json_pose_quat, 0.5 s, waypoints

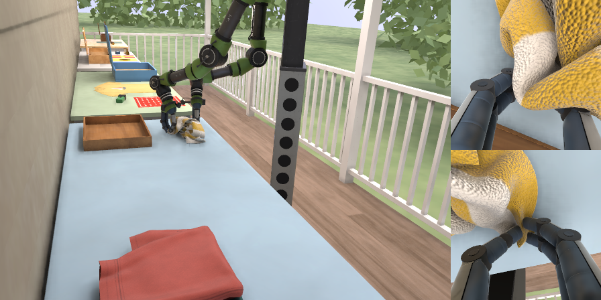R 358 -40 19, 0 0 -100, 29 -96 0, 0, tips 0 -11 145, 12 4 146, -12 5 146. L 466 102 18, 0 0 -100, -83 55 0, 0, tips 0 11 144, 12 -3 146, -12 -2 146. Base. Camera -95 1927 598, 14 -93 -34, -99 -16 4
{"right": {"position": [0.358, -0.040, 0.019], "rotation": [0.000, 0.990, 0.144, 0.001], "gripper": 0.000, "thumb": [0.000, -0.011, 0.145], "index": [0.012, 0.004, 0.146], "middle": [-0.012, 0.005, 0.146]}, "left": {"position": [0.466, 0.102, 0.018], "rotation": [0.002, -0.474, 0.881, -0.001], "gripper": 0.000, "thumb": [0.000, 0.011, 0.144], "index": [0.012, -0.003, 0.146], "middle": [-0.012, -0.002, 0.146]}, "base": [0.000, 0.000, 0.000]}

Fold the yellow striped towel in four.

{"right": {"position": [0.358, -0.040, 0.028], "rotation": [0.010, 0.988, 0.153, 0.004], "thumb": [0.000, 0.021, 0.123], "index": [0.012, -0.022, 0.130], "middle": [-0.012, -0.022, 0.130]}, "left": {"position": [0.467, 0.104, 0.025], "rotation": [0.009, -0.474, 0.881, -0.015], "thumb": [0.000, -0.020, 0.124], "index": [0.012, 0.022, 0.131], "middle": [-0.012, 0.023, 0.130]}}
